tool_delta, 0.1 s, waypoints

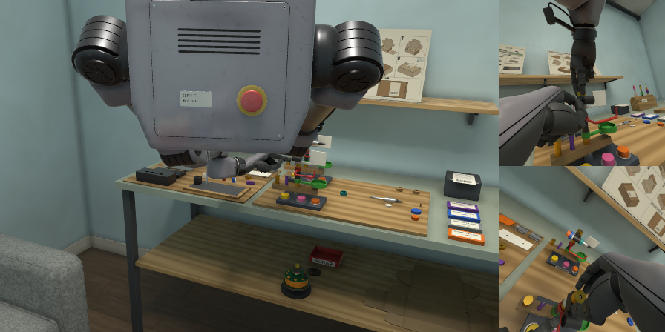R 180 389 1447, 0 100 -1, 58 1 81, 23, tips 13 27 125, 22 65 125, 5 65 125, -12 43 55, -28 40 51. L 115 466 1391, 81 58 8, -40 64 -65, 0, tips 32 -78 95, 26 -106 124, 5 -40 64, -11 -37 59, -27 -36 54. Base. Camera 1377, 1 30 95, 100 -2 0

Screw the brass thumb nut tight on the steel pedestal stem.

R499501500500499408507t500496500i500504500m500505500r500497509l501498507 L500500500500499500501t500500500i500495497m500500501r500500500l500500500 B500500500
